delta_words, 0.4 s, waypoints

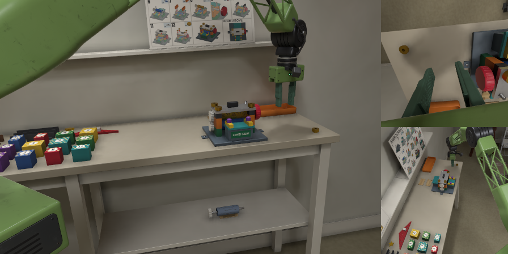R 319 276 1017, -1 100 -1, -94 -1 -33, 40. Base. Camera 382, -2 32 95, 100 5 0

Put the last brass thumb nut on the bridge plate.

R right 89 down 35 ccw 32 B500500500
